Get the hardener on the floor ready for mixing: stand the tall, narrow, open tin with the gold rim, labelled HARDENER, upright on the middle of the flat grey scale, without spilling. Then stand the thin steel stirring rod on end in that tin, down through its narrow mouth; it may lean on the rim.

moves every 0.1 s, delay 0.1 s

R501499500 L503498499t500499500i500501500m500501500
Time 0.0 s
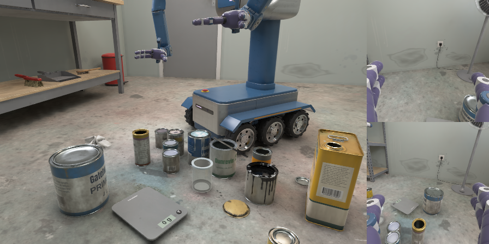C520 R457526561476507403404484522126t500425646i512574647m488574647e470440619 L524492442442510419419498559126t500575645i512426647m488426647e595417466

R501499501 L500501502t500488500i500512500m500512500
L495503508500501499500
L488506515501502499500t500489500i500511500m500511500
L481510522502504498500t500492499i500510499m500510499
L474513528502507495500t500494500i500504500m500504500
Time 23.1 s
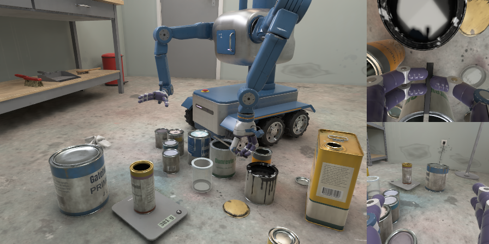C520 R457583561476508403404485522126t500425646i512574647m488574647e470498619 L554611460500600499412500452003t500512629i512492630m488492630e587477466

L503487501i500502499
L503482502
L503481502m500502499
L503484502
L503489501
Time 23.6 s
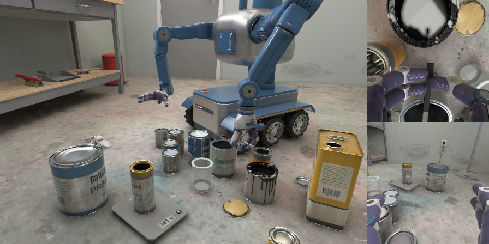C520 R457583561477507403404485522126t500425646i512574647m488574647e470498619 L554603460500600499412499452003t500512629i512492630m488491631e597475466

hold
hold
hold
hold
hold
hold
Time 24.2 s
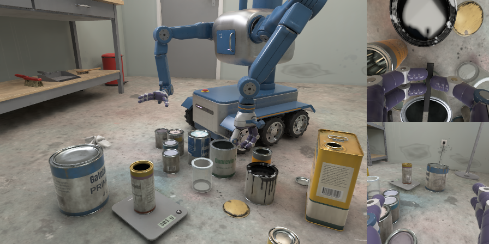C520 R457583561476508403404485522126t500425646i512574647m488574647e470498619 L554602460500600499412500452003t500512629i512492630m488491631e598475466

L503498501
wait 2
L498493499
L493486497
L486478494499502499500
L479472491496504498500
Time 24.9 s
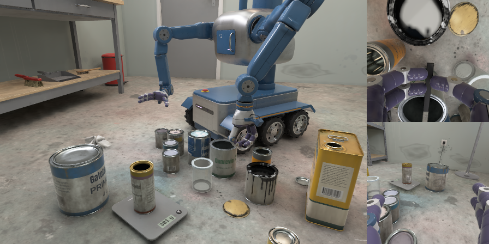C520 R457583561476508403404485522126t500425646i512574647m488574647e470498619 L551599459500600499412500452003t500512629i512492630m488491631e597473466

L476471491492508496500
L475471491488511495500
L476473491487512495500
L478477492487512496500
L478479492486513497500
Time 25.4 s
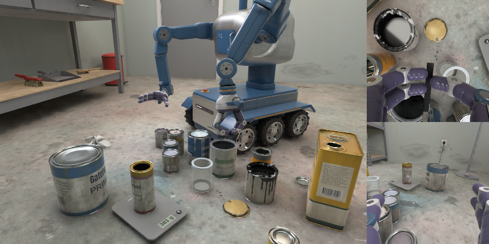C520 R457583561476508403404485522126t500425646i512574647m488574647e470497619 L536584452507597478405500470003t500512629i512492630m488491631e576458476

L478479492486513497500
L478479491486513498500
L478480491486513499500
L478481491486513499500
L477482491486512500500
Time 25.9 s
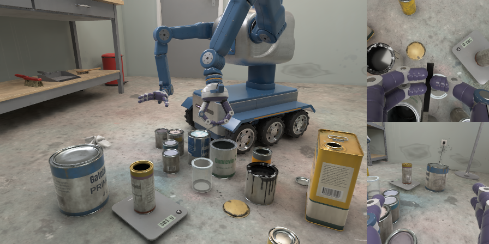C520 R457583561476508403404485522126t500425646i512574647m488574647e470497619 L523573447502588452400499494003t500512629i512492630m488491631e562451487

L477483491486512501500
L477483490485513501500
L476483490485513502500
L476484490486513503500
L476484490486513503500
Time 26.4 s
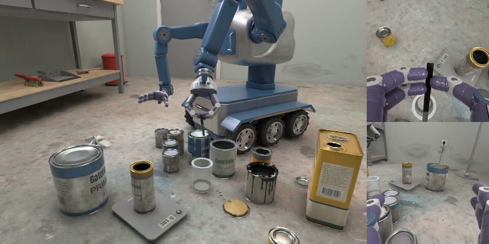C520 R457584561476508403404485522126t500425646i512574647m488574647e470497619 L511565442489574434401499515003t500512629i512492630m488491631e556449493

L475485489486513504500
L475486489486513505500
L475487489486513505500
L475487488486513506500
L475488488487513507500
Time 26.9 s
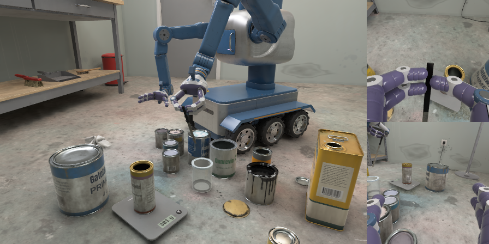C520 R457583561476508403404485522126t500425646i512574647m488574647e470497619 L497558435467554422408499538003t500512629i512491630m488491631e552452495

L476489488488513507500
L475489488487513508500i500501500m500503498
L475489487488513508500
L474490487488513509500
L473490486488513510500
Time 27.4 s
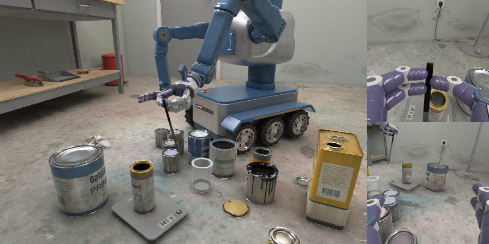C520 R457584561476508403404485522126t500425646i512574647m488574647e470497619 L482552429444530423419498559003t500512629i512491630m488491631e550460490

L471491485489512510500
L469491484491510508500
L469491485494508506500
L475492488496505504500
L484494491
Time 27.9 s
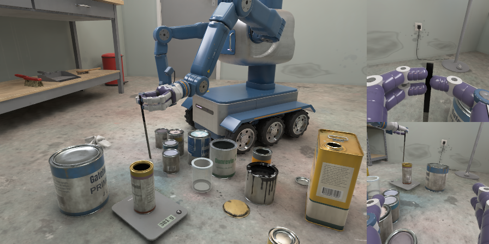C520 R457584561476508403404485522126t500425646i512574647m488574647e470497619 L464547421427509432432498573003t500512629i512491630m488491631e545474488

L493496496
hold
hold
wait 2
L501503500
L501509500
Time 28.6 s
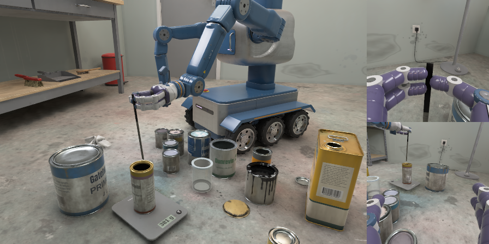C520 R457583561476508403404485522126t500425646i512574647m488574647e470498619 L462546420427508432432498573003t500512629i512491630m488491631e545475488

L501518500
L501524500
L501532500
L501536501
L502539501
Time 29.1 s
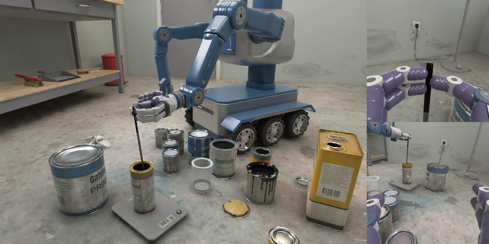C520 R457583561476508403404485522126t500425646i512574647m488574647e470497619 L461557419427508432432498573003t500512629i512491630m488491631e542485488

L502538501
L502539501
L502537501
L502531501
L502524502
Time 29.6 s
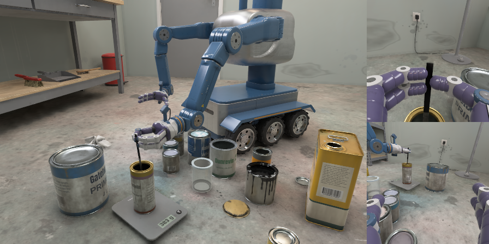C520 R457583561476508403404485522126t500425646i512574647m488574647e470497619 L461581419427508432432498573003t500512629i512491630m488491631e540510492

L502516502
L502510501
L502504501
hold
hold
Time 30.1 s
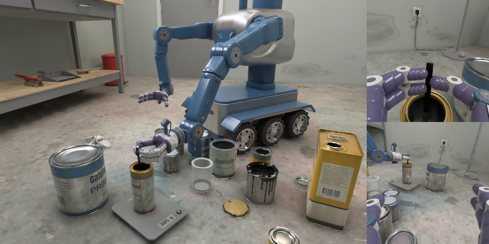C520 R457584561476508403404485522126t500425646i512574647m488574647e470497619 L462588419427508432432498573003t500512629i512491630m488491631e541518493

hold
hold
hold
hold
L501497501
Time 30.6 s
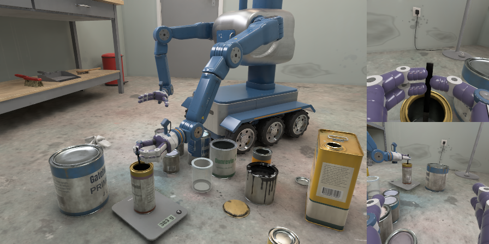C520 R457584561476508403404485522126t500425646i512574647m488574647e470498619 L462588419427508432432498573003t500512629i512491630m488491631e541517493

hold
hold
hold
L502498501
L502500501
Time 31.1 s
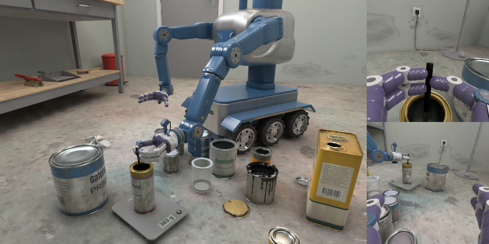C520 R457583561476508403404485522126t500425646i512574647m488574647e470498619 L461588419427508432432498573003t500512629i512491630m488491631e541518493

L502502501
L502504502
L502503502
L503502502
L503502501
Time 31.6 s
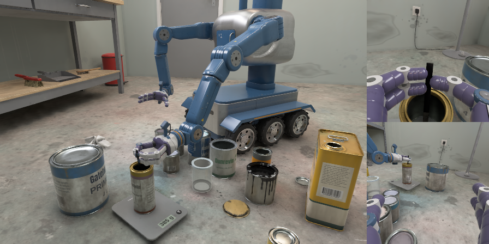C520 R457584561476508403404485522126t500425646i512574647m488574647e470498619 L461590419427508432432498573003t500512629i512491630m488491631e542521494

L502497502
hold
hold
hold
hold
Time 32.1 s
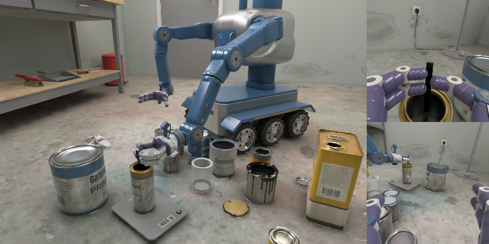C520 R457584561476508403404485522126t500425646i512574647m488574647e470498619 L461590419427508432432498573003t500512629i512491630m488491631e542521494

hold
L503497501t500498499m500502498
Lt500499500i500501500m500501500
Lt500501500i500499500m500499500
L502497501t500503500i500497500m500497500
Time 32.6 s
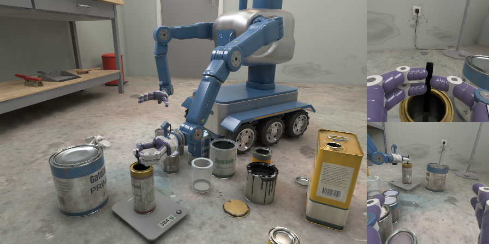C520 R457583561476508403404485522126t500425646i512574647m488574647e470498619 L461590419427508432432498573004t500512629i512491631m488491631e542521494

Lt500506500i500494500m500494500
Lt500510500i500488500m500488500
Li500490500m500490500
hold
hold
